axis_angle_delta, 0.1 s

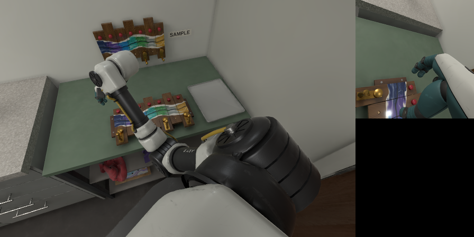R 517 -186 211, 0 0 -100, 92 39 0, 70, tips 15 4 125, 24 89 125, 6 90 125, -10 40 66, -21 39 60. Base. Head -48 54. Camera 42 -57 685, 40 -43 -81, -74 -67 0

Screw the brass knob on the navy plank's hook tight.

done
